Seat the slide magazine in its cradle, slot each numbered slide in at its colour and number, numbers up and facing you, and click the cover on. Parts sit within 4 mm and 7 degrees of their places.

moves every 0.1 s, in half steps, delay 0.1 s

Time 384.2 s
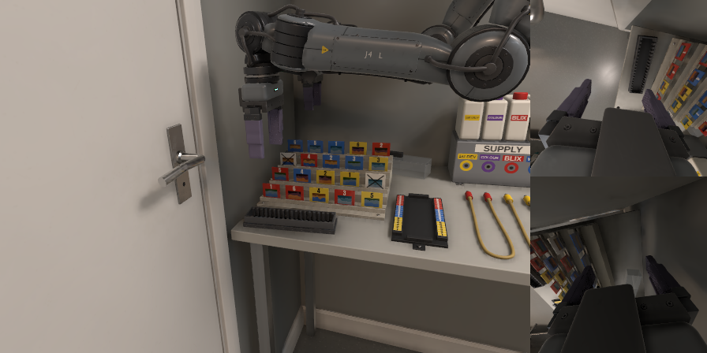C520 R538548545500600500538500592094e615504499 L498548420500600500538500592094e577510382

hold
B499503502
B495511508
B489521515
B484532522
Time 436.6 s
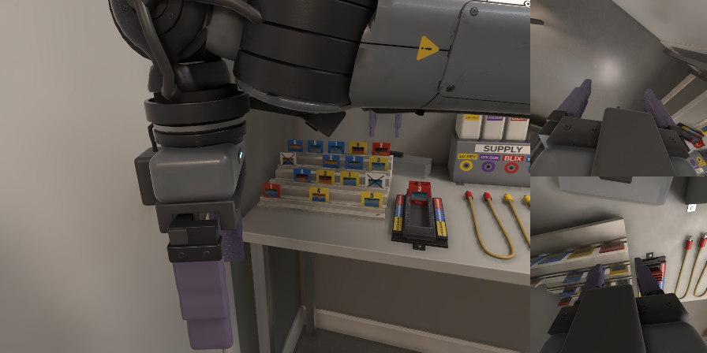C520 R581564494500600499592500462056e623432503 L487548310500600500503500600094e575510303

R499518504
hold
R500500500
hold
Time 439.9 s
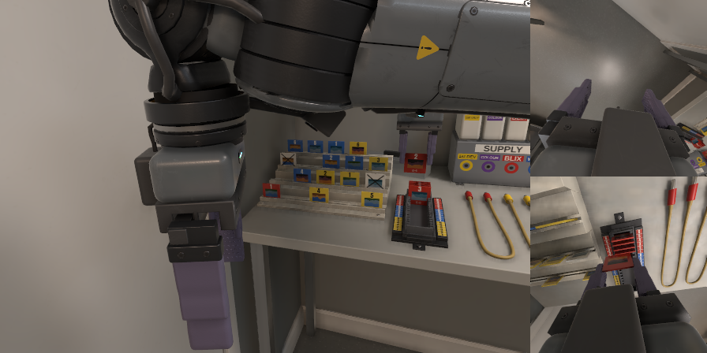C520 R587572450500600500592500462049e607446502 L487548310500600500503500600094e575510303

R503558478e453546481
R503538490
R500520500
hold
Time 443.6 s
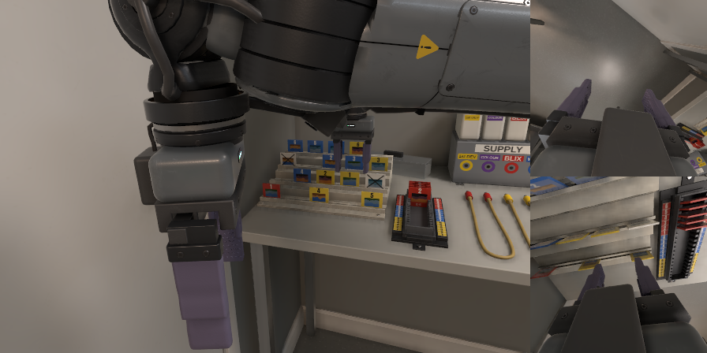C520 R547575456500600500592500462056e583453495 L487548310500600500503500600094e575510303

R397512527
R397512527
R397512527
R397510527
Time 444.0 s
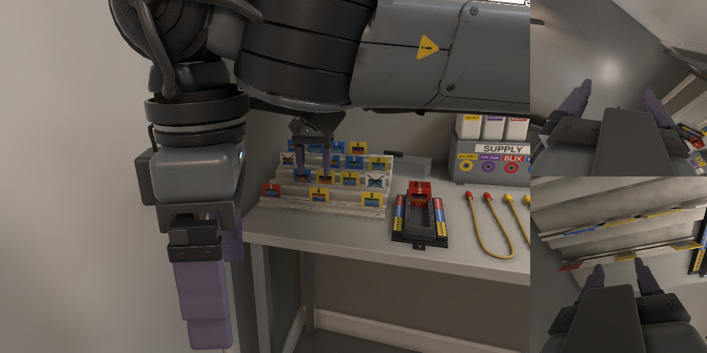C520 R523578462500600500592500462056e570456488 L487548310500600500503500600094e575510303

R403512525
R411514524
R438520518
R470524511
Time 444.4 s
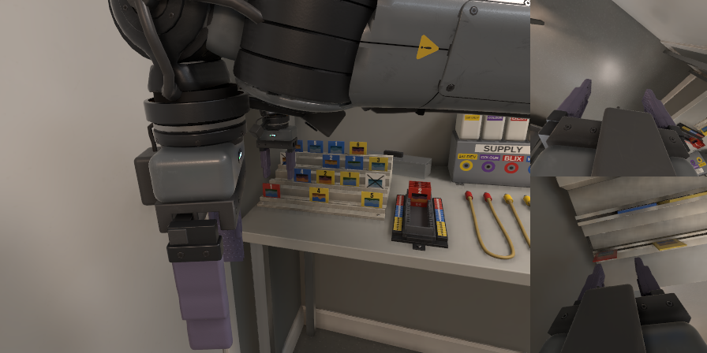C520 R502580468500600500592500462056e557462474 L487548310500600500503500600094e575510303

R489518506
hold
R499502503
hold
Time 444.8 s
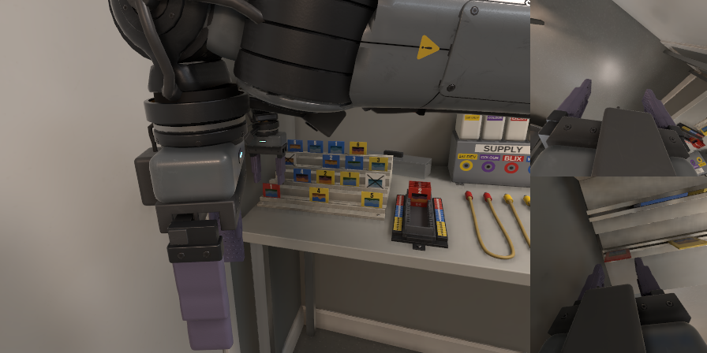C520 R497584469500600500592500462056e554465469 L487548310500600500503500600094e575510303

hold
hold
R500512500498500501500
R500526500
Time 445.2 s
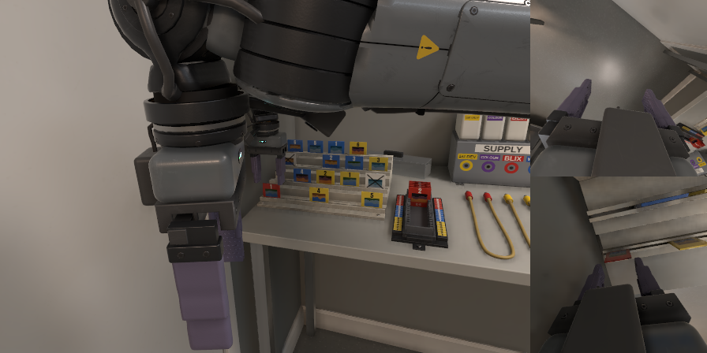C520 R498584469500600500592500462056e554465469 L487548310500600500503500600094e575510303

R502532499
R500530500
R500518500
hold
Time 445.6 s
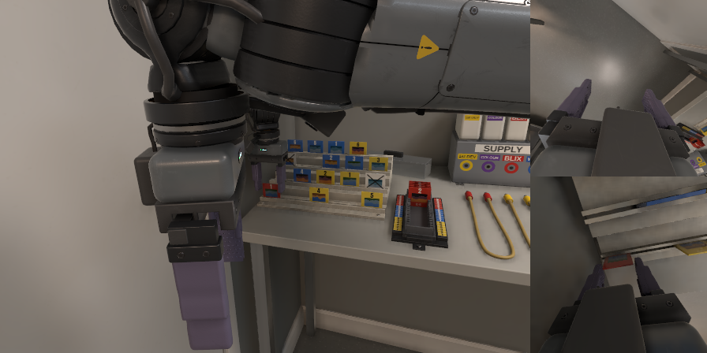C520 R498590469500600499592500462056e553470464 L487548310500600500503500600094e575510303

hold
R500500500500500500490
hold
hold
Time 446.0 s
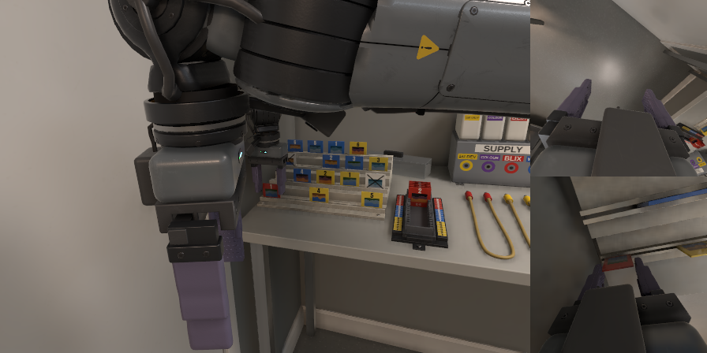C520 R498591469500600499592500462056e553470464 L487548310500600500503500600094e575510303

hold
hold
hold
R501498502
R501488502
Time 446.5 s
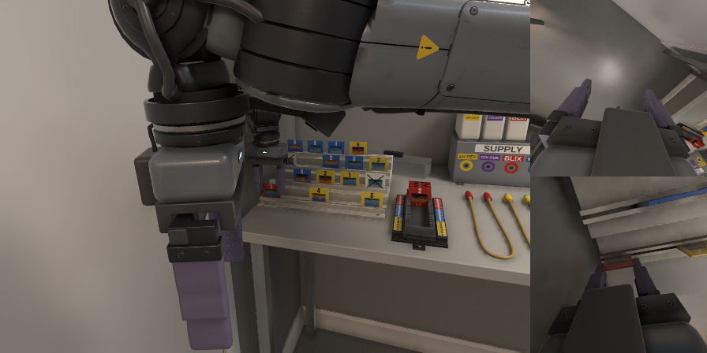C520 R498591469500600499592500462049e553470463 L487548310500600500503500600094e575510303

R500472500
R508448497
R523430494
R553438487
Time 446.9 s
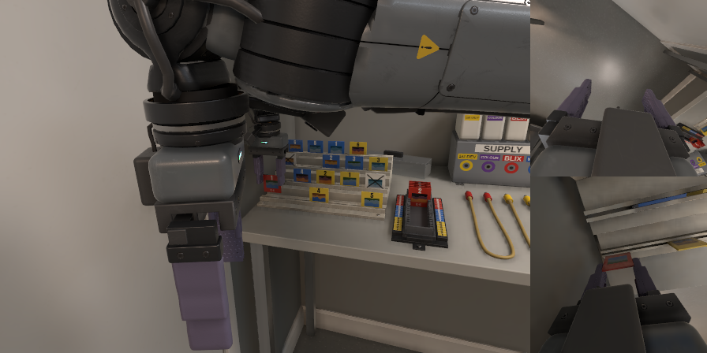C520 R499582468500600500592500462049e554465470 L487548310500600500503500600094e575510303

R579460478
R596484472e555470557
R599498468e552480545
R603506467
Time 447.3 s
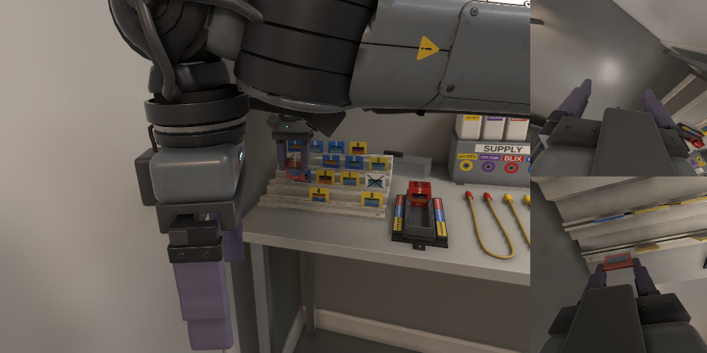C520 R517575464499600500592501462049e566456485 L487548310500600500503500600094e575510303

R604508469
R602506472
R602504470
R602506470
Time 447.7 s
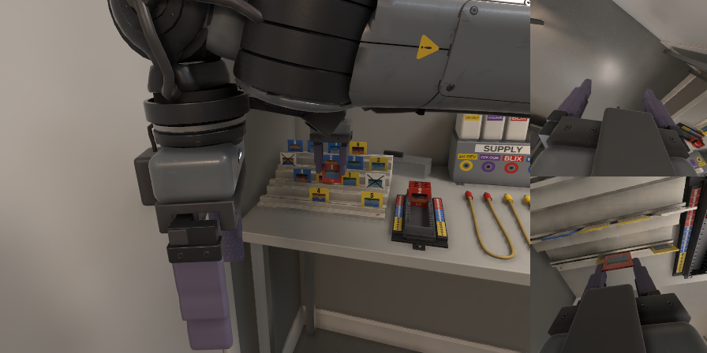C520 R540576457500600500592500462049e578454492 L487548310500600500503500600094e575510303

R602506470
R602506470
R600506470
R600506470
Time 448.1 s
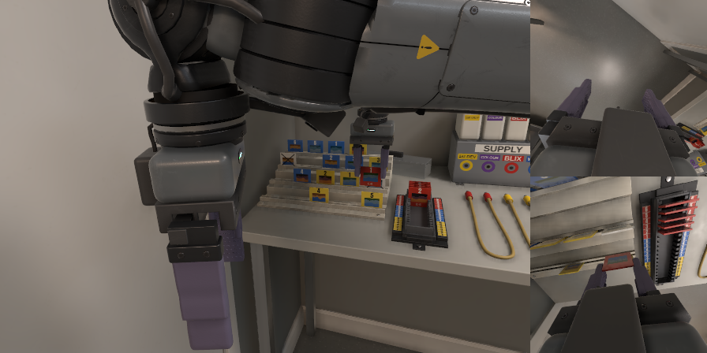C520 R562577450500600500592500462049e588454497 L487548310500600500503500600094e575510303

R601506472
R590512474e520506503
R575518479e510512498
R544524486e501516496
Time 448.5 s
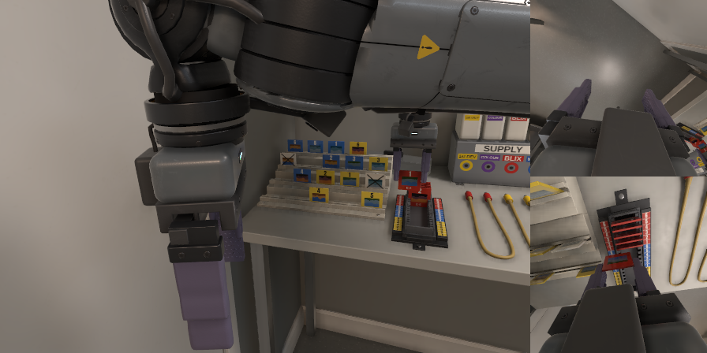C520 R583579444500600500592500462049e595455498 L487548310500600500503500600094e575510303

R519526493
R504516499
hold
hold
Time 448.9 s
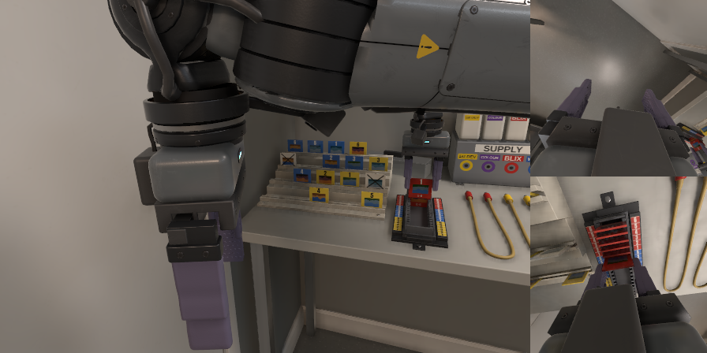C520 R587583443500600500592500462049e594458497 L487548310500600500503500600094e575510303

hold
R497502499
R497506499
R499512498
R500518500
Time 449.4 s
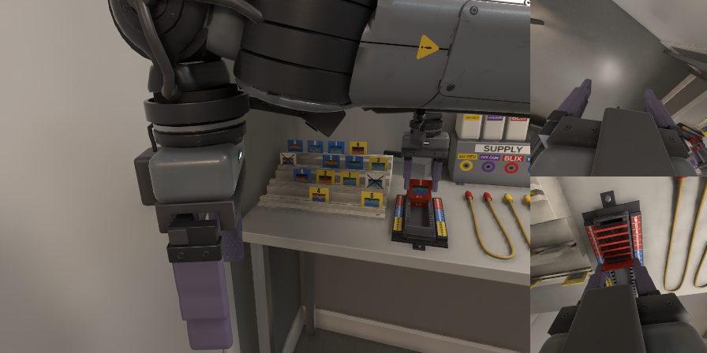C520 R587584443500600499592500462049e594458497 L487548310500600500503500600094e575510303

R500524500
R500526500
R500520500
R501512502
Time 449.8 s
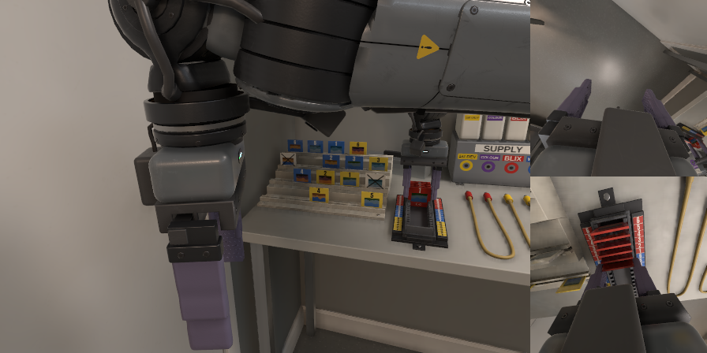C520 R587590443500600499592500462049e592461495 L487548310500600500503500600094e575510303

R500506500
hold
hold
R500502500500498500507
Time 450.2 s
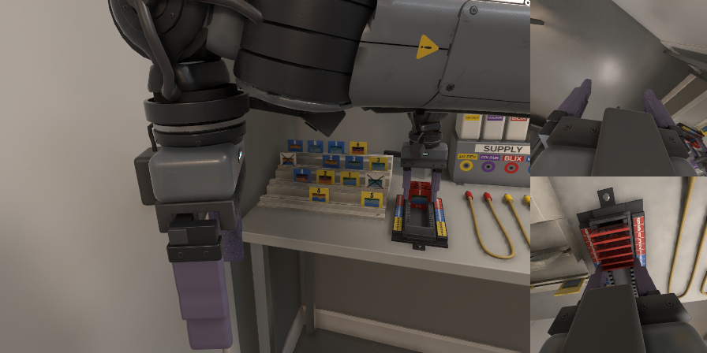C520 R587590443500600500592500462049e591462495 L487548310500600500503500600094e575510303

hold
R500502500500500500500
hold
hold
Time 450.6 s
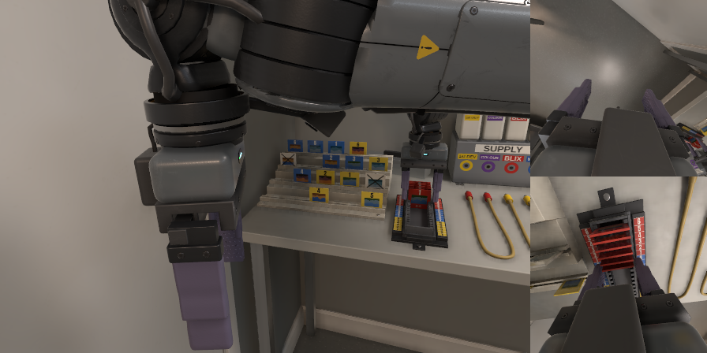C520 R587591443500600500593500462056e591463495 L487548310500600500503500600094e575510303

R500490500
R500476500
R497454503
R494430506
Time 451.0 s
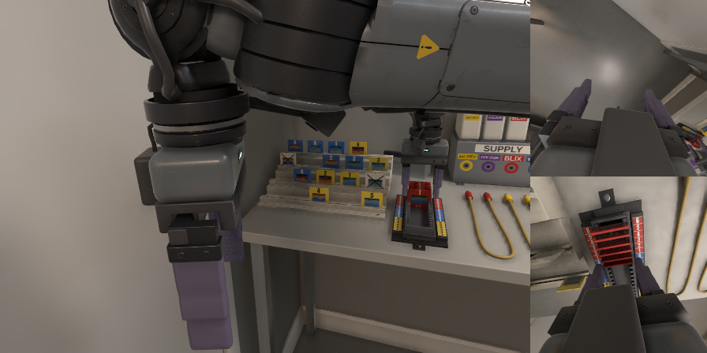C520 R587587443500600500593500462056e592461496 L487548310500600500503500600094e575510303

R480422522
R464428543
R446448562
R435474574
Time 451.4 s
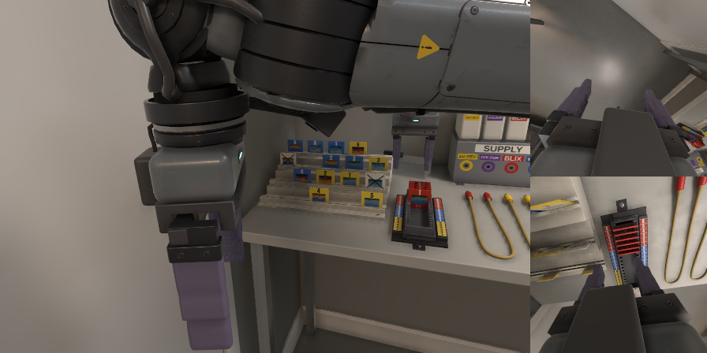C520 R581571449500600499593500462056e601449501 L487548310500600500503500600094e575510303

R431490580
R429494581
R429494581
R429494581
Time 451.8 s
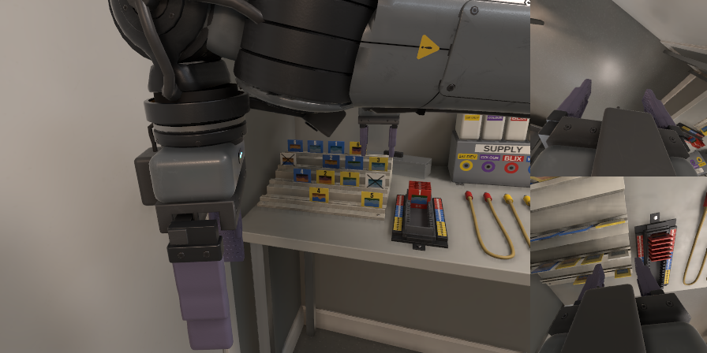C520 R566568467500600499593500462056e604444502 L487548310500600500503500600094e575510303

R429494581
R431494580
R430494578
R429494579
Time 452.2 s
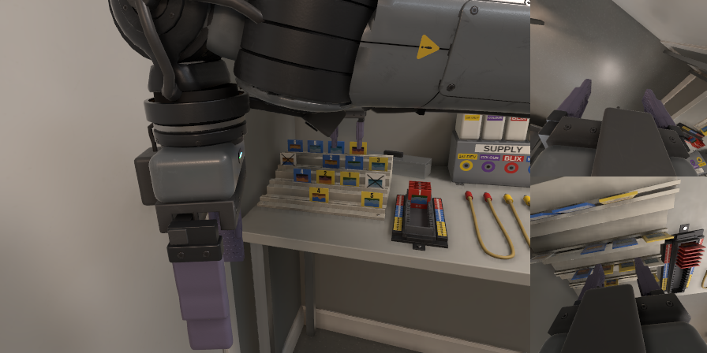C520 R550567485500600499593500462056e601444502 L487548310500600500503500600094e575510303

R429494581e454506489
R429492581
R429492581
R433494579
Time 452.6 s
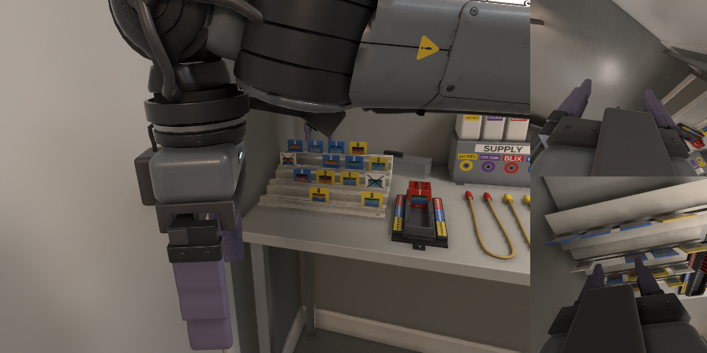C520 R534565503500600499593500462056e591446499 L487548310500600500503500600094e575510303

R434496575
R440500570
R458508549
R480518526
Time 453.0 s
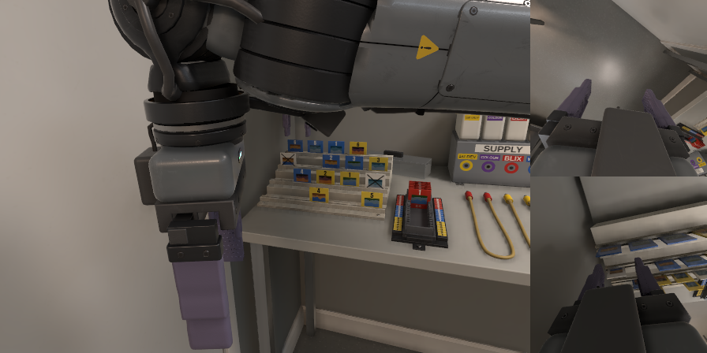C520 R521565519500600499593500462056e576451493 L487548310500600500503500600094e575510303

R493518511
hold
R499500503
hold
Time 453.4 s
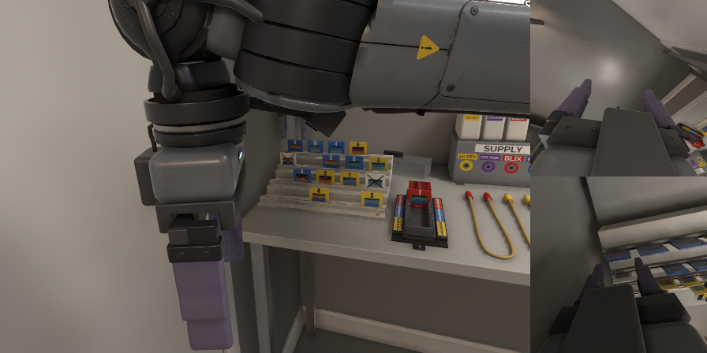C520 R519568521500600499593500462056e571455489 L487548310500600500503500600094e575510303

hold
R500510500
R500524500
R499532498
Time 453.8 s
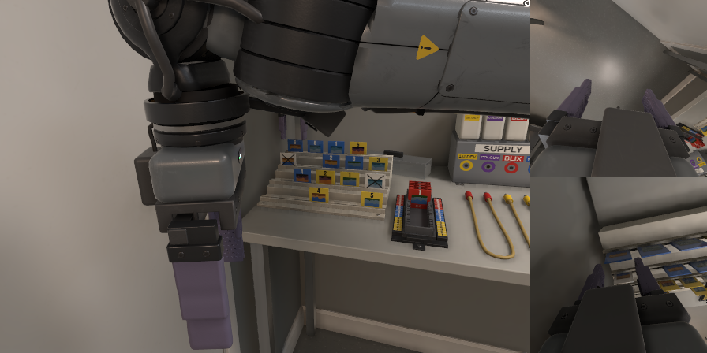C520 R519569521500600499593500462056e571455488 L487548310500600500503500600094e575510303

R500530500
R500520500
hold
hold
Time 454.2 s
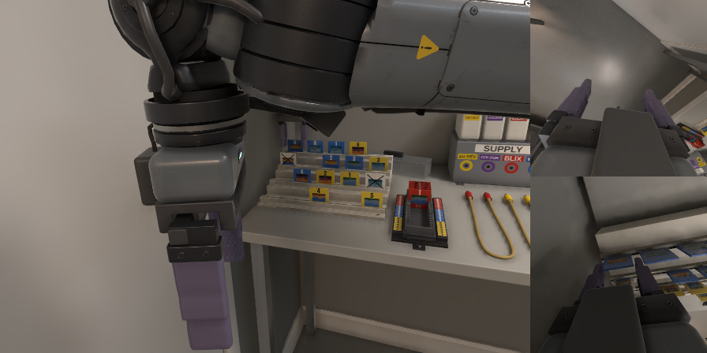C520 R519574521500600499593500462056e568460485 L487548310500600500503500600094e575510303

R501500502500500500491
hold
R500500500
hold
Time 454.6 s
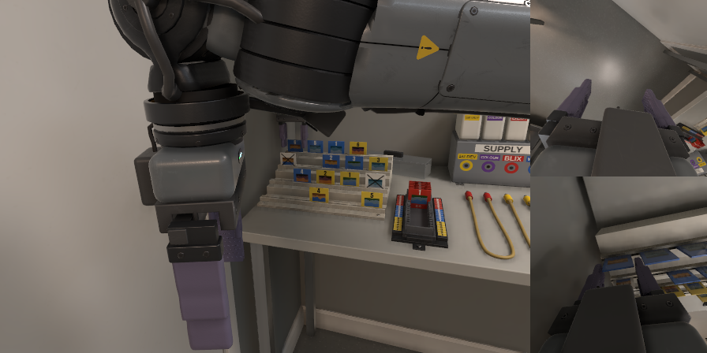C520 R519575521500600499593500462056e568460485 L487548310500600500503500600094e575510303

hold
hold
hold
R500490500
R500476500
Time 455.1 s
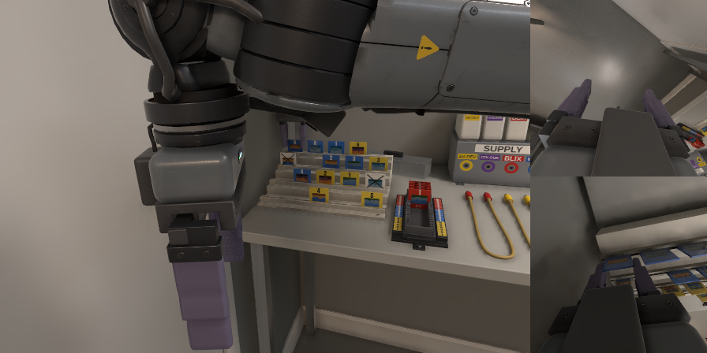C520 R519574521500600500593500462049e568460485 L487548310500600500503500600094e575510303

R504454494
R514432484
R533438462
R553464436500500500500
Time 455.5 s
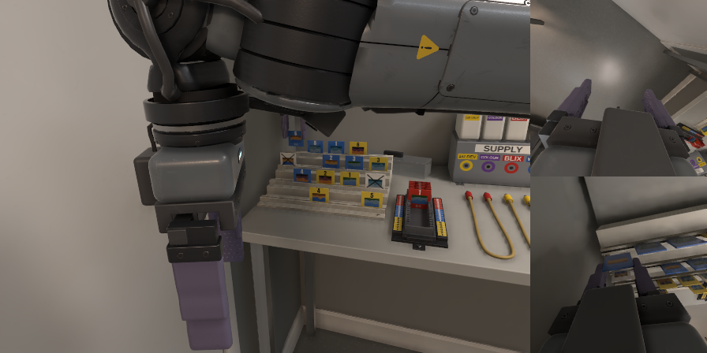C520 R520565519500600500593500462049e575452491 L487548310500600500503500600094e575510303

R566490419
R569508415
R569516415
R569516415
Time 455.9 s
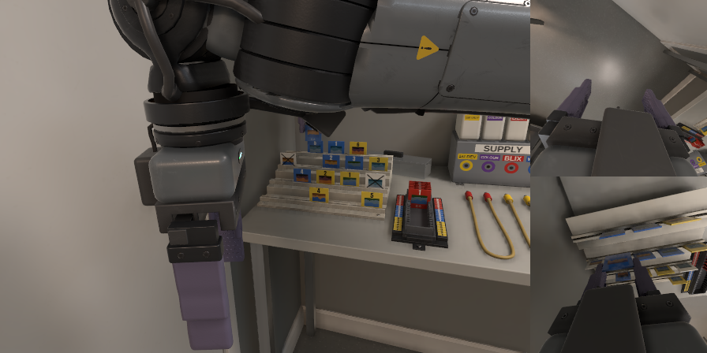C520 R534561504500600500593500462049e591444500 L487548310500600500503500600094e575510303

R569516415
R569516415
R569516415
R570516417
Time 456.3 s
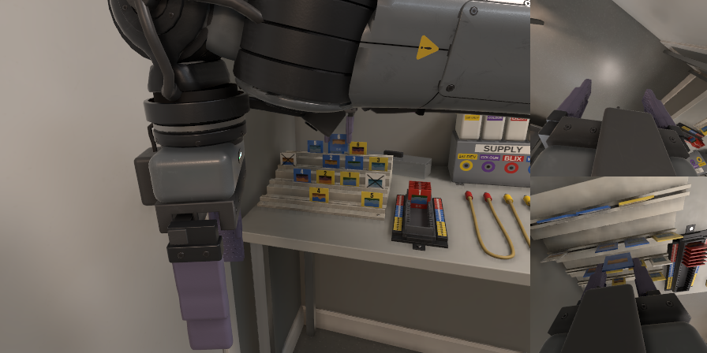C520 R549564485500600500593500462049e600443502 L487548310500600500503500600094e575510303

R570516417
R568516418
R568516418
R569516415e485516495
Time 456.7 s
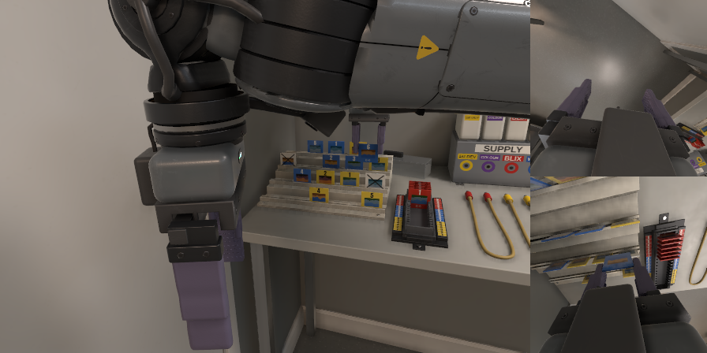C520 R564568466500600500593500462049e603444502 L487548310500600500503500600094e575510303

R568518416e476520494
R564520419
R558536432
R543556448
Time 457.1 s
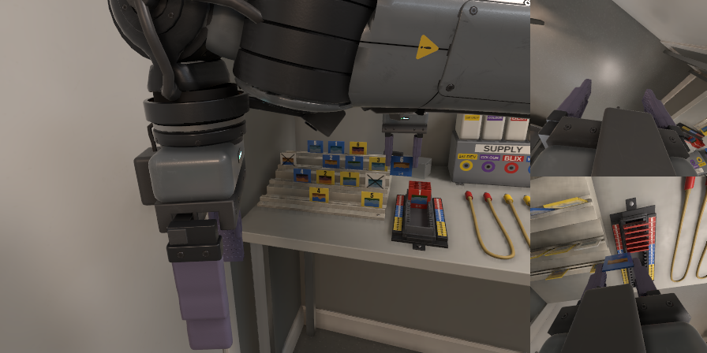C520 R580572448500600500593500462049e599449501 L487548310500600500503500600094e575510303

R525554470
R510540488
R502522499
hold
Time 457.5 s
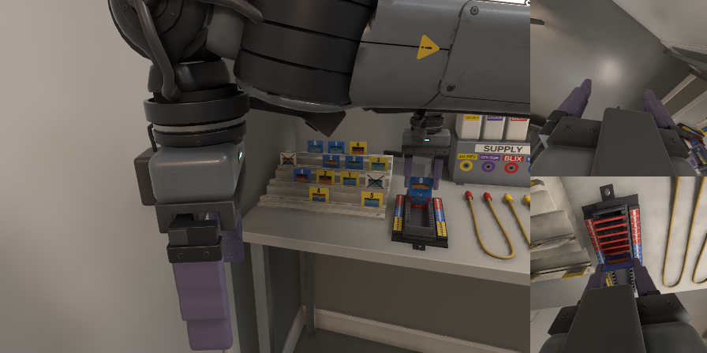C520 R586582440500600500593500462049e592459497 L487548310500600500503500600094e575510303

hold
R498502501
R497506499
R499512498
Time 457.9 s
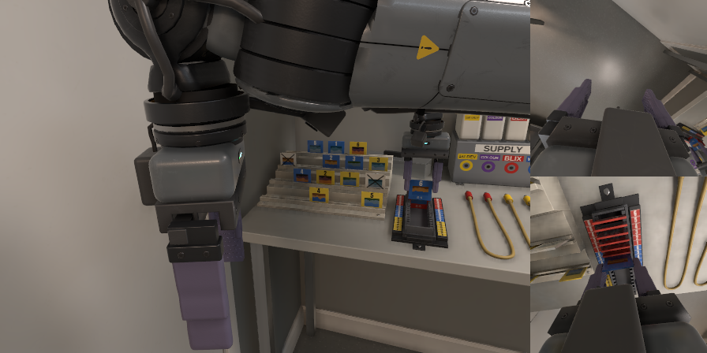C520 R586584440500600500593500462049e592459496 L487548310500600500503500600094e575510303

R500518500
R501524502
R500526500
R500520500
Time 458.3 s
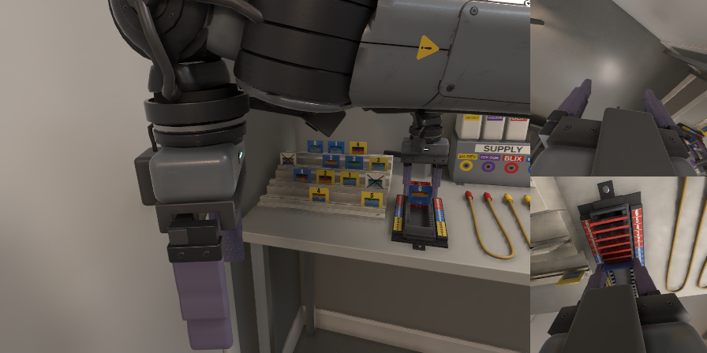C520 R586588440500600500593500462049e591462495 L487548310500600500503500600094e575510303

R500512500
hold
R500502500
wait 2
R500502500500500500506
hold
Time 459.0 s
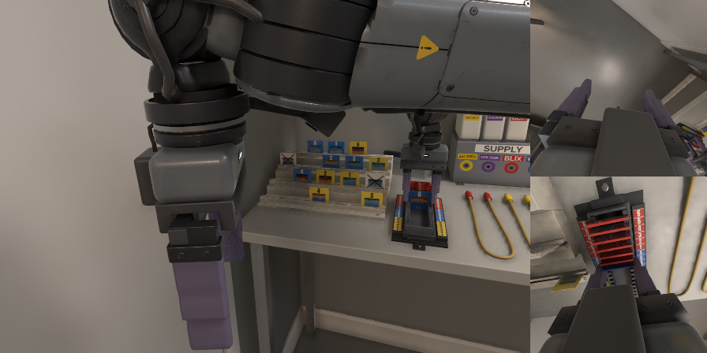C520 R586590440500600500593500462049e590464494 L487548310500600500503500600094e575510303

hold
hold
R500492500
R500480500
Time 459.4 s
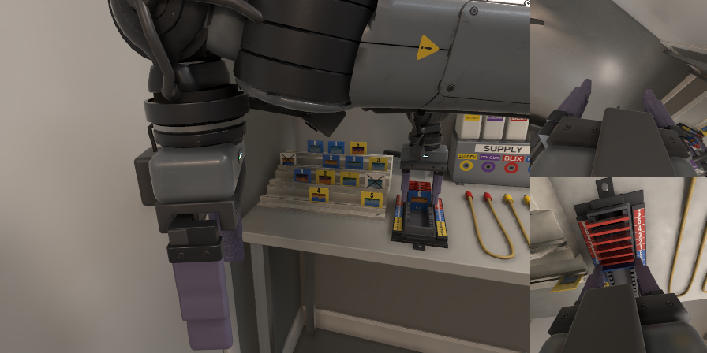C520 R586591440500600500593500462055e589464494 L487548310500600500503500600094e575510303

R499460503
R498434505
R488422519
R473426542
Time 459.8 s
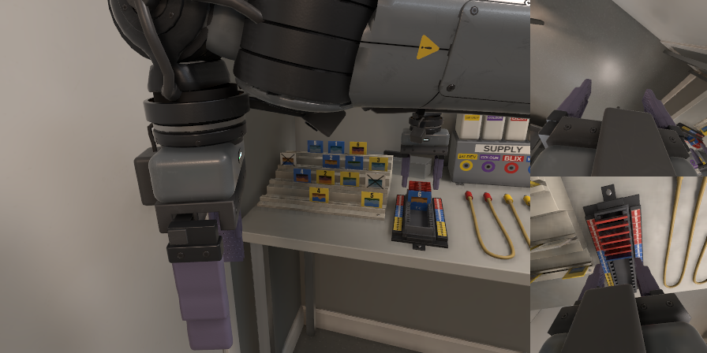C520 R585579441500600500593500462055e593458497 L487548310500600500503500600094e575510303

R455442563
R446468579
R441486585
R439492586
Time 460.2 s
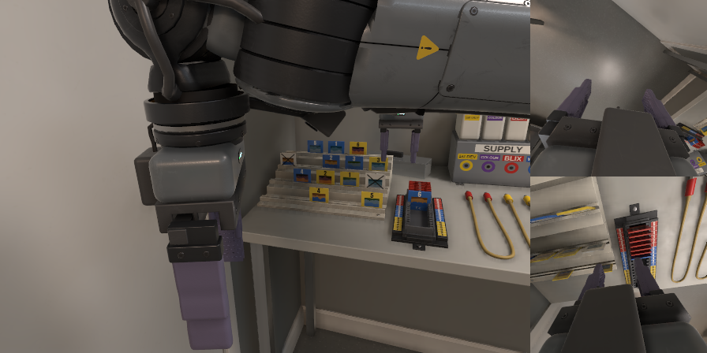C520 R575569456500600500593500462055e603446502 L487548310500600500503500600094e575510303

R440492588
R440494588
R439494586
R438492586
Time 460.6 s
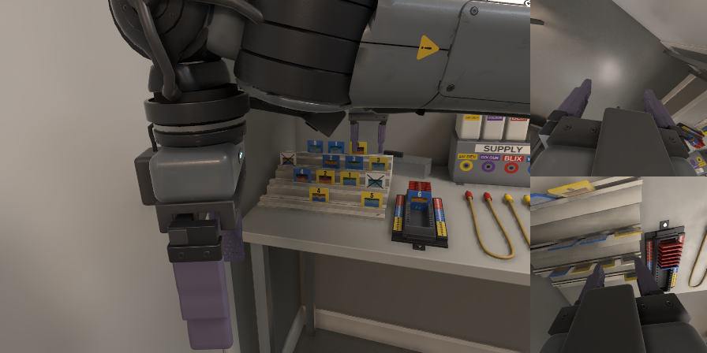C520 R562567475500600500593500462055e605443503 L487548310500600500503500600094e575510303

R440492588
R440494588
R439494586e468502494
R439492586e459504492
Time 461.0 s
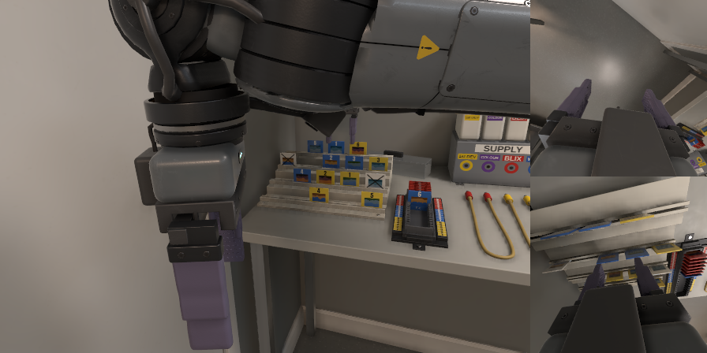C520 R548566495500600499593500462055e601443502 L487548310500600500503500600094e575510303

R441492583
R449498576
R461506557
R477516532
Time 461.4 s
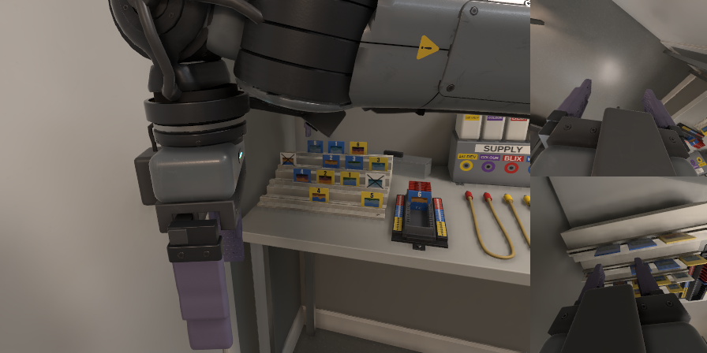C520 R536565512500600499593500462055e592445500 L487548310500600500503500600094e575510303

R492518513
hold
hold
hold
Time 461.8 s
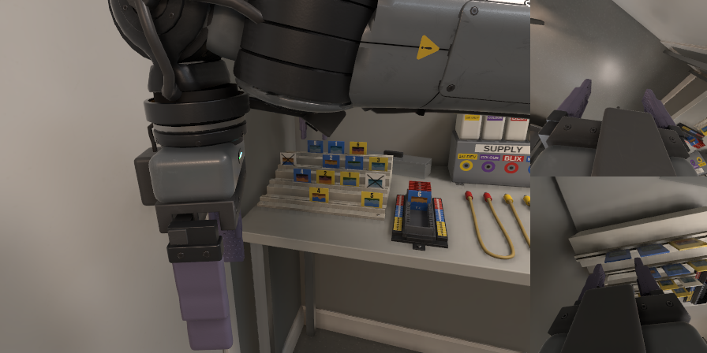C520 R534567515500600500593500462055e587448498 L487548310500600500503500600094e575510303

hold
hold
hold
R500514500
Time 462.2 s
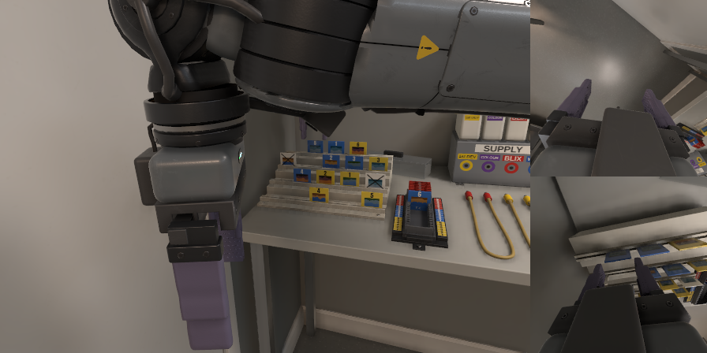C520 R534567515500600500593500462055e587448498 L487548310500600500503500600094e575510303

R500528500
R499534498500502500500
R500530500
R500518500
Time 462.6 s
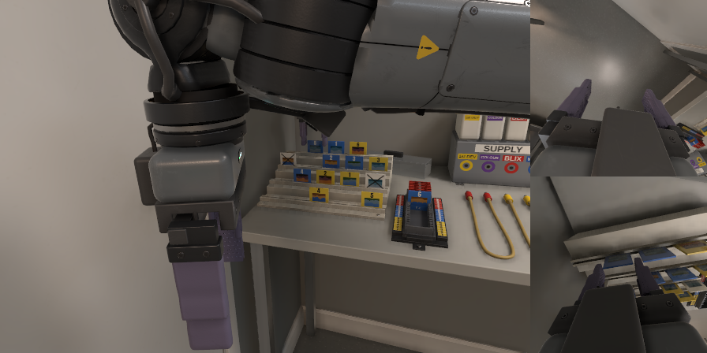C520 R534573515500600500592500461055e585451496 L487548310500600500503500600094e575510303

hold
hold
R498498501500500500491
hold
